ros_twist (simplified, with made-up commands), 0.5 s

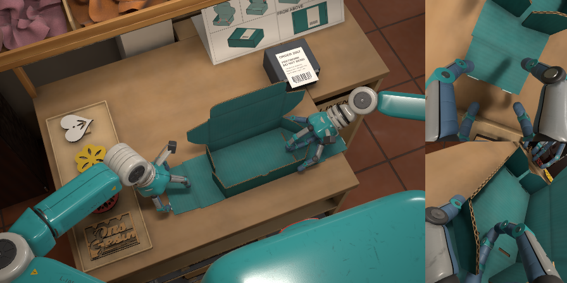R 411 -118 30, -4 85 -52, 100 4 -1, 126, tips 0 -62 122, 6 0 122, 0 84 117, -3 0 122. L 404 213 53, 3 -31 -95, -29 -91 29, 87, tips 0 53 123, 48 0 123, 0 -47 123, -48 0 123. Base. Camera -56 225 1168, 43 -13 -89, -33 -94 -2

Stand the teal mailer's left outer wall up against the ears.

right_twist: {linear: {x: 0.000, y: 0.000, z: 0.000}, angular: {x: 0.00, y: 0.00, z: 0.00}}
right_gripper: {position: 0.117}
right_thumb: {thumb_x: 0.000, thumb_y: 0.000, thumb_z: 0.000}
right_index: {index_x: 0.000, index_y: 0.000, index_z: 0.000}
right_middle: {middle_x: 0.000, middle_y: 0.000, middle_z: 0.000}
right_ring: {ring_x: 0.000, ring_y: 0.000, ring_z: 0.000}
left_twist: {linear: {x: 0.000, y: -0.009, z: 0.001}, angular: {x: -0.11, y: -0.19, z: -0.54}}
left_gripper: {position: 0.068}
left_thumb: {thumb_x: 0.000, thumb_y: -0.011, thumb_z: 0.000}
left_index: {index_x: -0.010, index_y: 0.000, index_z: 0.000}
left_middle: {middle_x: 0.000, middle_y: 0.010, middle_z: 0.000}
left_ring: {ring_x: 0.010, ring_y: 0.000, ring_z: 0.000}
cmd_vel: {linear: {x: 0.000, y: 0.000}, angular: {z: 0.000}}
